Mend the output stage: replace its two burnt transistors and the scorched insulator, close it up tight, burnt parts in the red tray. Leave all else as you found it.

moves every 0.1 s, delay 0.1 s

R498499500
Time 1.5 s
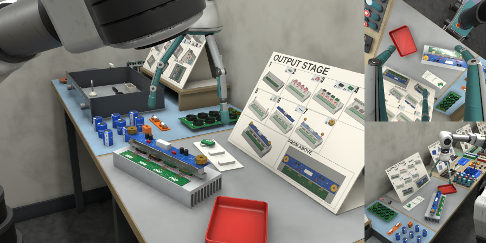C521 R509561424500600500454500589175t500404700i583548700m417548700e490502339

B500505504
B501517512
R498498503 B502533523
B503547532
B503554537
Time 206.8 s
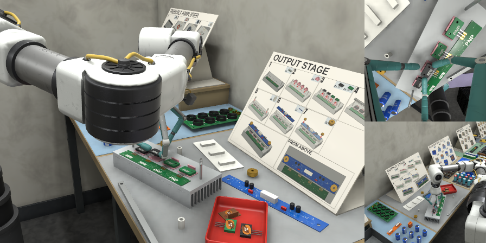C521 R485609456499600502430501429035t500479666i523512667m477511667e479539366

R499504500
R499503500
hold
hold
hold
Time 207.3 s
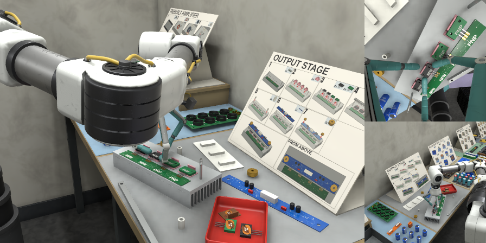C521 R485611456499600502430501429035t500479666i523512667m477511667e479539366

hold
Rt500498501i497500499m504500499
Rt500495501i499501500m501501500
Rt500494501i501502500m499502500
Rt500496501i501502500m499502500
Rt500498501i501502500m499502500
R498498501
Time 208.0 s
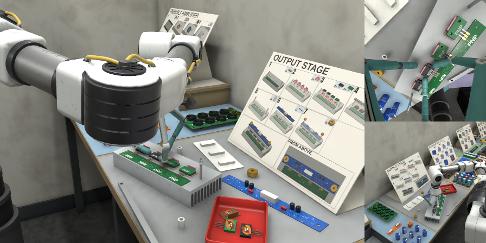C521 R485611456499600502430501429042t500472667i524514667m476514667e479539366

R498490501
R498479500500501499500
R498461497499503499500
R497448493499505500500
R496442483499507500500
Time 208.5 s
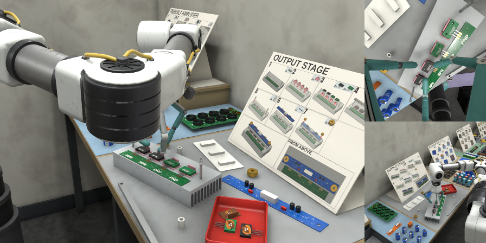C521 R485602455500600502428501430043t500472668i524514667m476514667e479538366

R494446473499507500500
R492462465498506500500
R492478466499505500500
R494491477
R497496489
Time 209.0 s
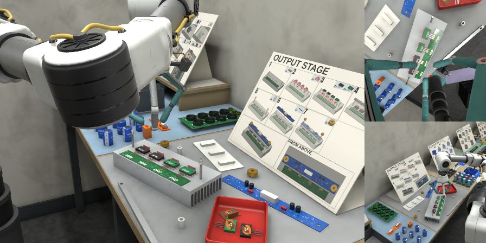C521 R483585443500600501422501437043t500472668i524514667m476514667e472529358

hold
hold
hold
Ri500500501m500500501
Rt500491510i507503510m493503510
Rt500470525i525514525m476514525
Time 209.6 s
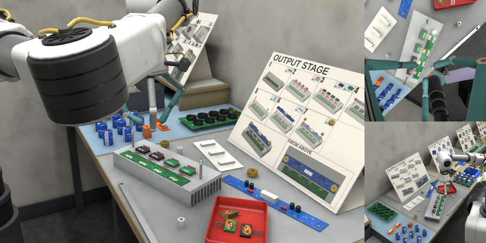C521 R483585441500600501422500438047t500470671i526515671m474515671e469527355

Rt500448529i545526529m455526529
Rt500450519i548528519m452528519
Rt500471507
Rt500485500i512507500m488507500
hold
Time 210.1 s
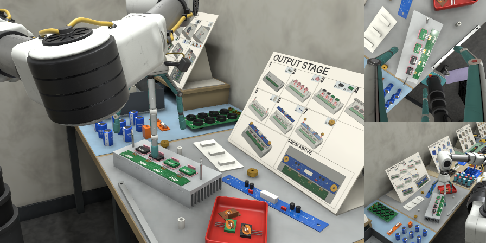C521 R483585441500600501422500438175t500408700i583548699m417548700e469527355

hold
R498499497t500503500i497498500m502499500
R497499493t500509500i492495500m507496500
R496499488499501500500t500512500i489494500m510494500
R495499484499502500500t500511500i490494500m510494500
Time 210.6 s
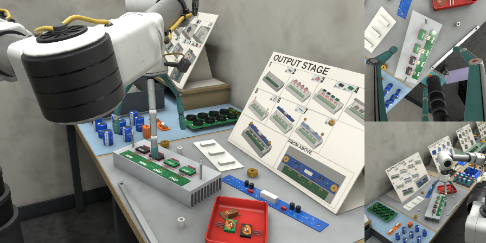C521 R482585440500600501422500438165t500411700i576544700m423545700e468526354

R495501481500503500500t500511500i490494500m510494500e473485481
R494504478500504500500t500511500i490494500m510494500e468484478
R494507476500504500500t500511500i490494500m510494500
R494510477500505500500t500511500i490494500m510494500
R495513478500505500500t500511500i490494500m510494500
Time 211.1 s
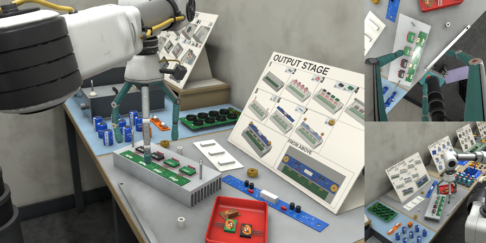C521 R481587431500600500419500442126t500430700i560534699m439535700e458521346

R495516479500505500500t500511500i490494500m510494500
R495518481500505500500t500511500i489494500m510494500
R495519482500505500500t500512500i489494500m510494500
R496520484500505500500t500512500i489494500m510494500
R496521485500505500500t500512500i490494500m510494500
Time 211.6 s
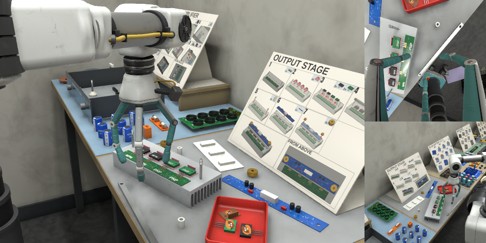C521 R479596421499600500414500449084t500451700i541524699m457525700e444513340

R496522487500505500500t500512500i490494500m510494500
R496522488500504499500t500505500i499500500m505498500
R497520490500503499500t500505499i493496499m507496499
R497518491500503500500t500503500i498499500m502499500
R497514493t500504500i496498500m504498500
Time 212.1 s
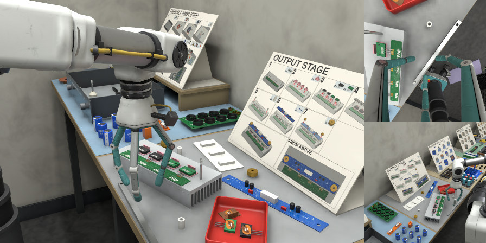C521 R478605416500600500411500454059t500463699i531518699m468518699e440510339

R498511495500502500500t500504500i497498500m505497500
R498506497t500501500i499499500m502499500
hold
hold
hold
hold
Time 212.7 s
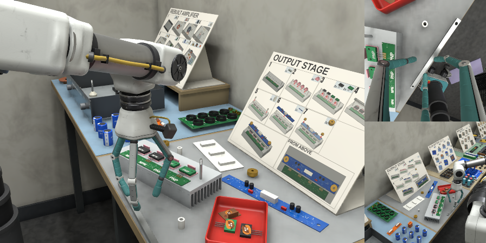C521 R478609414500600500410500456055t500465699i530517699m471517699e439510338

hold
hold
R496499493500501499500e488498497
R493499486500503499500
R493498487
R496498493
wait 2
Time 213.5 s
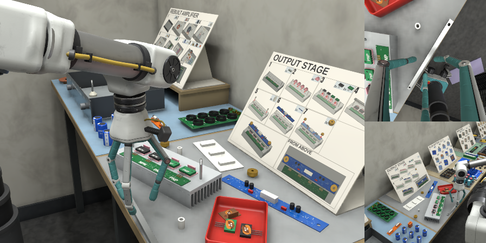C521 R476608410501600500409501458055t500465699i530517699m471517699e433508337

hold
hold
hold
R498505500
R497510500499500501500
R498513500
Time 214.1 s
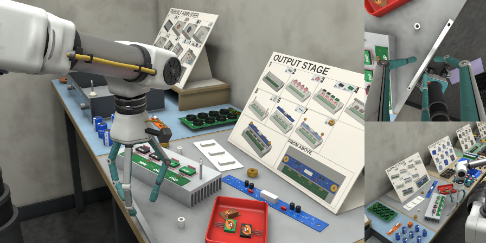C521 R476610410500600500409500458055t500465699i530517699m471517699e434508337

R499512501500500500500
R499510501
R499507501
R502504502
R506501504
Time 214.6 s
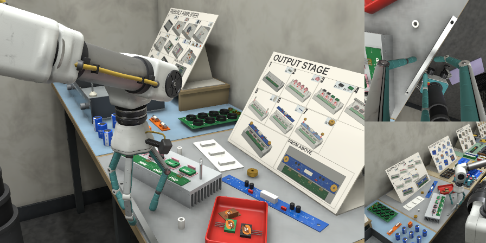C521 R476615410500600500409500458055t500465699i530517699m471517699e436509338

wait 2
Rm499496500
Rt500502500i499497500m501495500
Rt500504500i497496500m503494500
hold
Rt500504500
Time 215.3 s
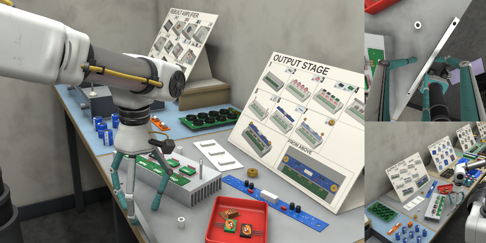C521 R477615411499600500409499458055t500469699i530519700m471521700e438509338

Rt500504500i496496500m503494499
Rt500504500m504494499
Rt500504500i500498499
Rt500504500i501498499
R501500501t500504500
Rt500505500i501498500
hold
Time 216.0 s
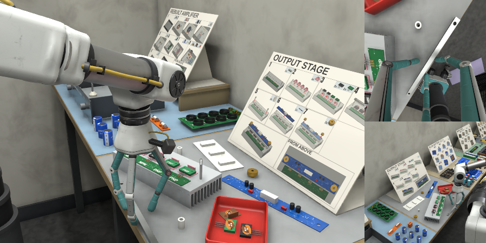C521 R478615411500600500409500458051t500475699i530520699m472522700e438510338

Rt500505500
Rt500505500m503492499
Rt500505500
Rt500506499
Rm499494499
Rt500506499
Rt500504500
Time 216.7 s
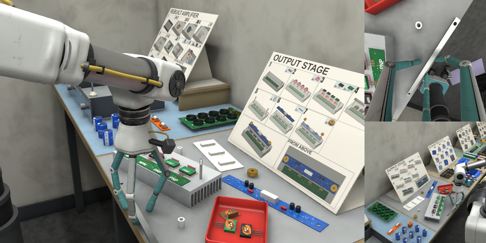C521 R478615411500600500409500458046t500483699i530518699m471522700e438510338

Rm498496500
Rt500504500
Rt500504500
Rt500505500
Rt500505500
Rt500505500i501499500
Rt500506500
Rt500506500
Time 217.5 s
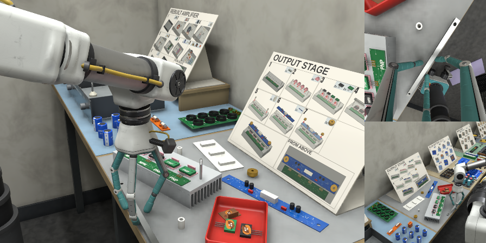C521 R478615411500600500409500458044t500488700i531519699m470523700e438509338

Rt500506500m498495500
Rt500507499
Rt500508499
Rt500507497i493495499m507495498
Rt500510496i486491497m515491497
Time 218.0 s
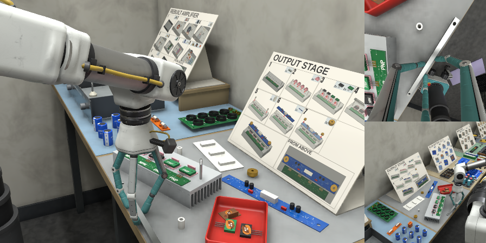C521 R478615411500600500409500458038t500495700i530518699m469518699e438510338

Rt500513493i482489495m519489495
Rt500514494i488490496m512490497
Rt500515495i493489498m506489498
R498498500i496489499m502489499
R498494500i497488499m502488499
R499490500i497487498m502487498
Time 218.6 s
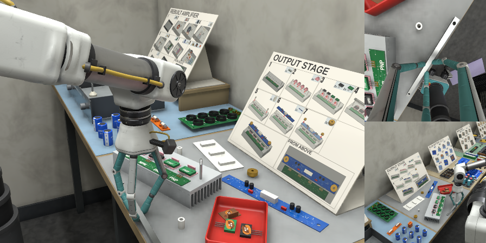C521 R478615411500600500409500458024t500495699i520515698m480515698e438509338

R499485501
R499483501i490491496m510492496
R499486501
hold
hold
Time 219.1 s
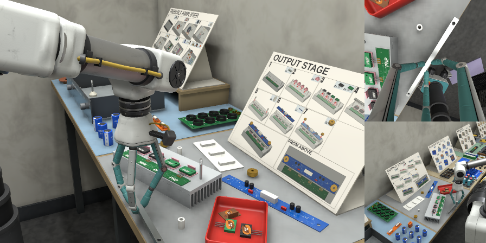C521 R478610411500600500409500458021t500494700i517515697m483515697e436508338

Ri494491498m506490498
hold
R499496502
R501486508500498499500e502505499
R503474517501495499500
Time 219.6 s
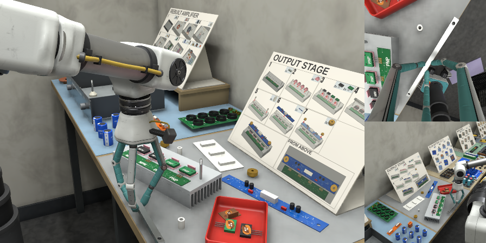C521 R478609411500600500409500458020t500494700i517515697m484515697e436509338

R506462530502491497500i494490497m505489497
R508457539503488497500
R511457548503485496500i493491497m506491497
R513461553503484495500
R514470558503484495500
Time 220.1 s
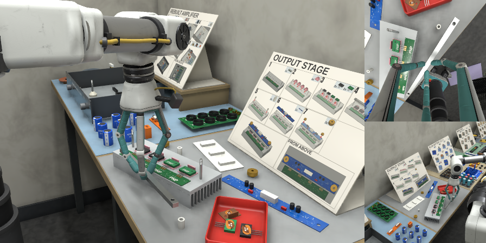C521 R482594426504600504417505444020t500494700i516515697m484515697e450516342

R515479559503485495500
R513491553503488496500
R510500542502491497500
R505503525
hold
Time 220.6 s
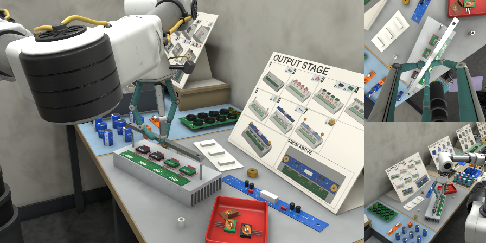C521 R489588449509599509430512430020t500494700i516515697m484515697e471529356

hold
R498499500500500499500
hold
hold
hold
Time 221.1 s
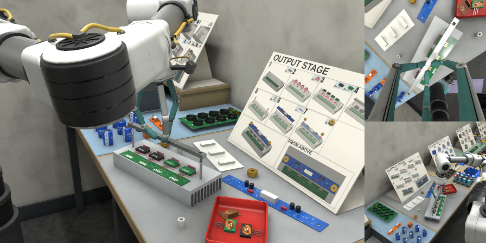C521 R489589450510599509431513429020t500494700i516515697m484515697e472529357

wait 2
R498498501
R498499502500499499500
R498500502
R498502502
R498503501
R498504501
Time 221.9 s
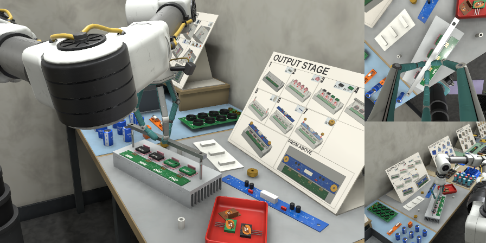C521 R489590451510599509431514429020t500494700i516515697m484515697e472529357

R498504500
R498504500
hold
hold
hold
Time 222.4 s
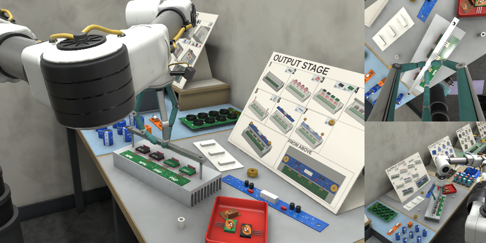C521 R489592451510599509431513429020t500495700i516515697m484515697e471529357

hold
R499500501
R499504501
R498507501
R498508500
R498507500
R498508500
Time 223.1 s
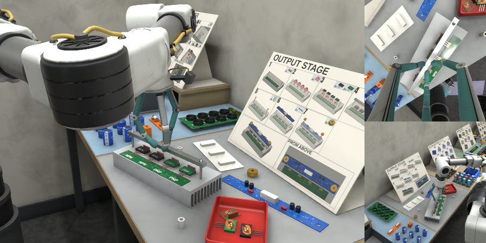C521 R489596451510599509431513429020t500494700i516515697m484515697e471529357

R499508501
R498508501
R498508501499500500500
R498508501
R499506501
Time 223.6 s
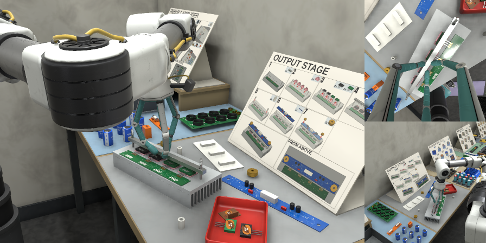C521 R489600451510599508431513429020t500495700i516515697m485515697e471530357

hold
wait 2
R498499500i495491498m505491498
Rt500505496i499494499m501494499
Rt500486499i507498501m493498501
Rt500474500i513501503m487501503
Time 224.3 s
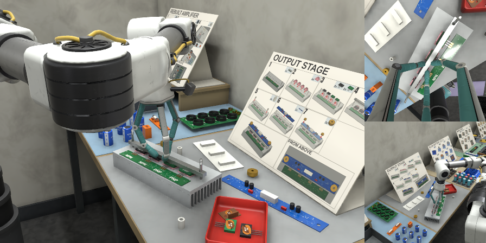C521 R489601451510599508431513428021t500493699i516515697m484515697e472530357

Rt500474501i513503503m487503503
Rt500486501i510503502m490503502
Ri503501500m496501500
hold
R499498501i499500499
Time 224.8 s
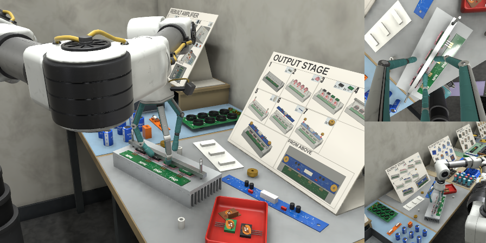C521 R489601451510599508431513428056t500466700i530517700m470517699e472530357

R499492501i499500500
R499485503t500504499i497499500m502499500
R503482516499500501500t500510499i493496500m507496500
R508484532498500503500t500513500i490494500m510495500
R513494548497500504500t500510500i490494500m510495500
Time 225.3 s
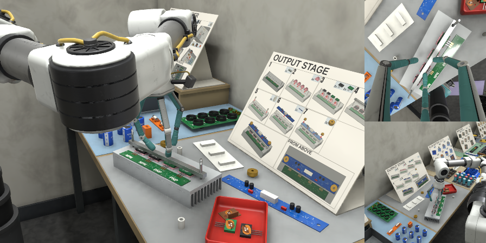C521 R490597453509599508431512428044t500474699i525515699m474514699e473531359

R515505555496500505500i496497500m504498500
R514516556496500505500i497498500m504498500
R513524553496500505500t500504499i496497499m504498499
R511526544496500503500t500500501i499500500m501499500
R508524533498500502500t500499500m501500500
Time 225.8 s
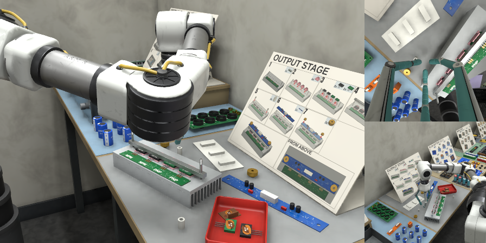C521 R496603478500600501431501428023t500483699i516509699m483510699e492548390

R503515518
R501507508500500500500
hold
hold
hold
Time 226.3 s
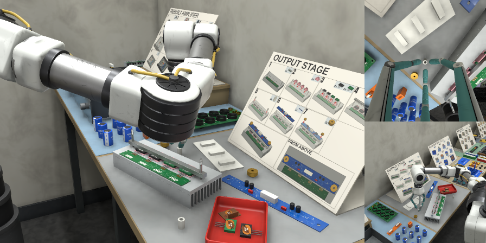C521 R497608483499600500431500428026t500481699i517510699m483510699e493551395

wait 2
R499504500500500499500
R499508499
R499511499
R499510500
R499509500
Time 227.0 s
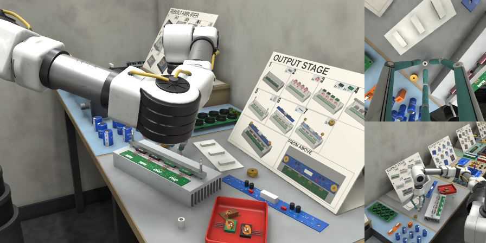C521 R498611482500600500431500428026t500481699i517510699m483510699e493552395

R499506500
R499503500
hold
hold
Rt500502500i498499500m501499500
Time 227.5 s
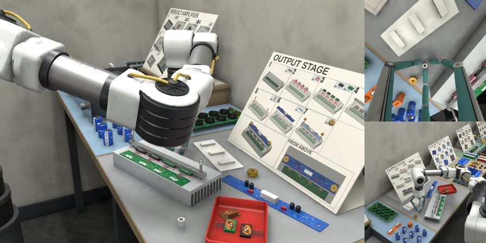C521 R498613482500600500431500428026t500481699i517510699m483510699e493553394

Rt500504500i496497500m503498500
Rm503498500
Rt500504500i496498500m503498500
Rt500504500i496498500m503498500
Rt500504500i496498500m503498500
Rt500504500i496498500m503498500
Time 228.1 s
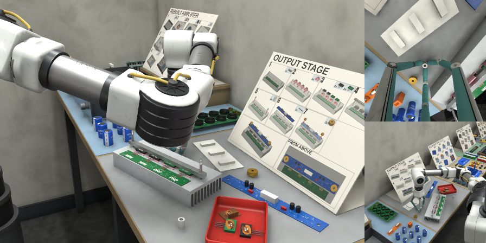C521 R498613482500600500431500428013t500487699i511506699m488507699e493553394

Rt500500501i499500500m504498500
Rt500502499i497498498m503498499
Rt500505498i493495497m506496497
Rt500505498i494496498m504497498
Rt500503499m504498499
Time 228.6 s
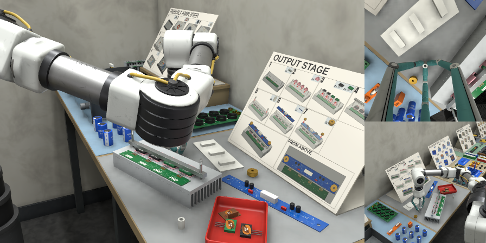C521 R498613482500600500431500428010t500489699i509505699m490506699e493553394

hold
R498494500i495497498
R498490500m504498498
R499485501
R499483501
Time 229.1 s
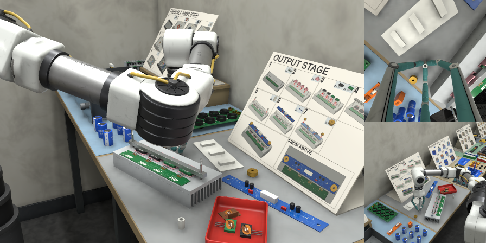C521 R498612482500600500431500428010t500488699i509505699m489506699e493552394

R499487500
Rt500504499m505498499
hold
Ri495496498
Rm505497498
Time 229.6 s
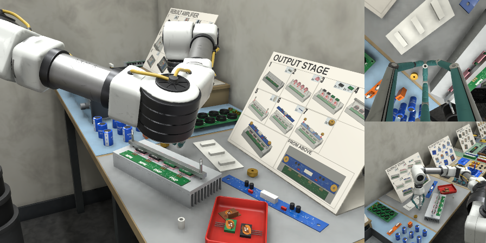C521 R498608482500600500431500428010t500489699i509505699m489506699e493551395

R498497500
R493489499i494496498
R486480496t500505498
R477469493e501487494
R469462490e502479492
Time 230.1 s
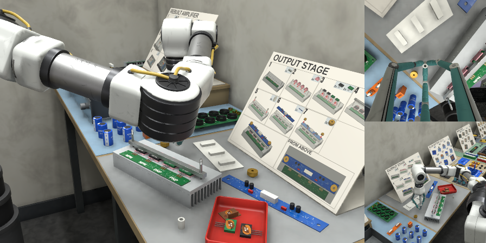C521 R496605482500600500431500428010t500489699i509505699m490506699e493550395

R461462487e501475490
R456465485
R452473483
R451481483e498484490
R456489485e498485490
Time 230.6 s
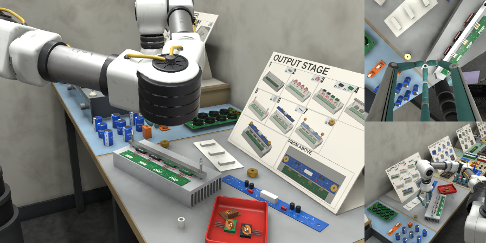C521 R478589475501600501431501428010t500489699i509505700m490506699e494541391

R465494488
R478497493
R489499497
hold
hold
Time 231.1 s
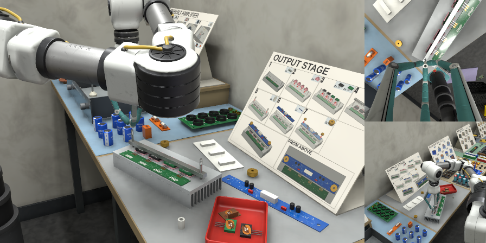C521 R467588471501600500431501428010t500489699i509505700m490506699e494538390

hold
hold
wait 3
R499500501
R499501501
R499503500
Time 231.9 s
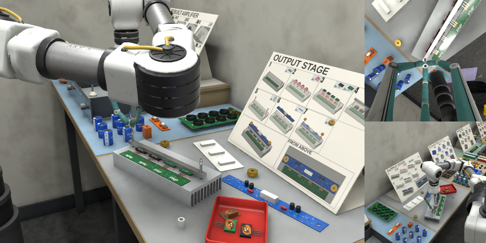C521 R467588471500600500431500428010t500489699i509505700m490506699e494538390

R499504500
R498506500
R498507500
R498513500
R499518500
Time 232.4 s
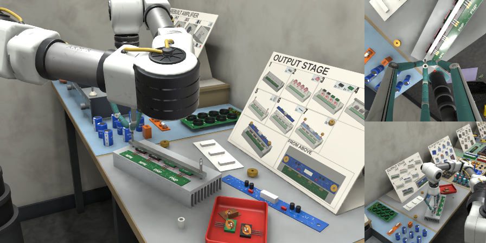C521 R467591471500600500431500428010t500489699i509505700m490506699e493539389

R499519500
R499516501t500504499i493495497m506498498
hold
hold
hold
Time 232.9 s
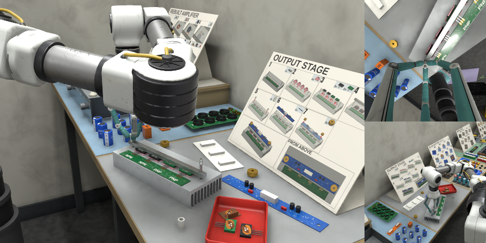C521 R467598471500600500431500428010t500489699i509505699m490506699e493542388

R498499500
hold
Rt500503499i495497498m504497498
Rt500501500i498499500m501499500
Rt500499500i501500500m499500500
Rt500499500i501501500m499501500
Rt500498500i502501500m499501500
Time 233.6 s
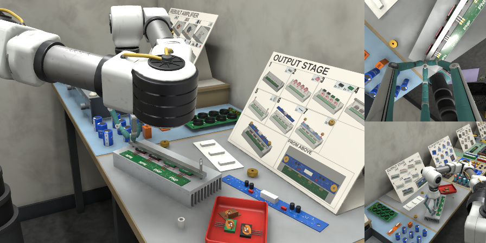C521 R467598471500600500431500428011t500488699i510506700m489506699e493542388

Rt500498500i502501500m498502500
Rt500495500i505503500m496503500
Rm496502500
Rt500497500
hold
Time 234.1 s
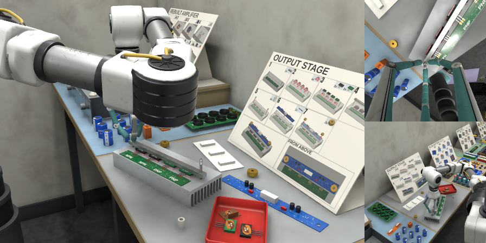C521 R467598471500600500431500428022t500483699i515508700m485509699e493542388

R499498500t500499500
R499491501
R500483499
R503475492
R507473481
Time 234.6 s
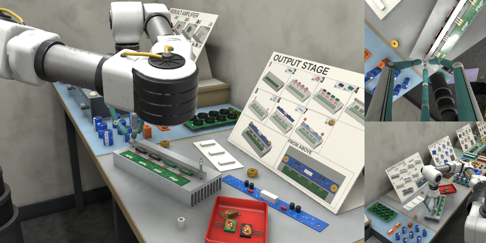C521 R467593470500600500431500428024t500481699i516509700m484509699e493540388

R514480465
R520489452
R524498443
R526502440
R526506440
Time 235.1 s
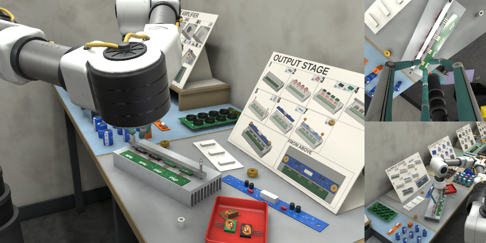C521 R476589450500600501431500428024t500481699i516509700m484509699e477532363

R526508441
R525511442
R525513443e443475463
R524517443e449480472
R524520444
